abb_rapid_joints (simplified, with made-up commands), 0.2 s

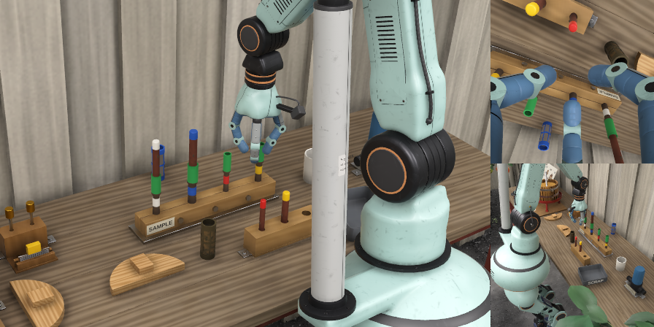R joints -10 4 131 -2 38 -71, 321 56 231, 0 0 -100, 13 99 0, 34, tips 0 -25 146, 22 12 146, -22 12 147. Torso joints 270. Base. Camera -810 903 1046, 69 -51 -51, -56 -83 5
MoveAbsJ [-9.7,3.6,130.9,-2.4,37.5,-71.1], v10, fine, tool0;
g_MoveTo 33.6;
Set_thumb [0.0,-24.8,146.5];
Set_index [21.5,12.4,146.5];
Set_middle [-21.5,12.3,146.5];
Set_torso [270.1];
Set_base [0.0,0.0,0.0];

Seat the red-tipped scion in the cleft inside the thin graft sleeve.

MoveAbsJ [-8.7,7.9,136.8,-2.8,27.4,-57.5], v300, fine, tool0;
g_MoveTo 33.9;
Set_thumb [0.0,-25.3,146.5];
Set_index [21.6,12.6,146.4];
Set_middle [-21.6,12.4,146.5];
